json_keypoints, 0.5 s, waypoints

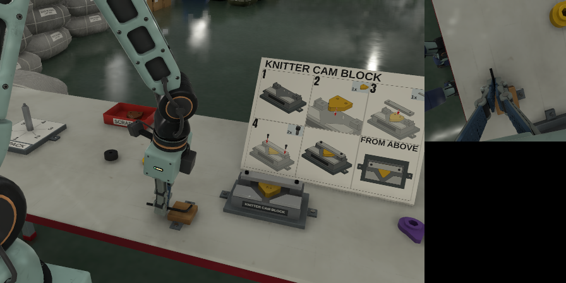R 366 -116 31, 16 17 -97, 99 -8 15, 4. Base. Camera -229 -340 530, 86 17 -48, 21 -98 3
{"arm": {"points": [346.6, -137.1, 147.1, 354.2, -115.2, 28.8, 377.4, -117.0, 32.3]}, "base": [0.0, 0.0, 0.000]}

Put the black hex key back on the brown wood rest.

{"arm": {"points": [343.8, -136.6, 139.5, 354.8, -115.1, 21.5, 374.5, -116.6, 24.8]}, "base": [-0.1, 0.2, 0.000]}
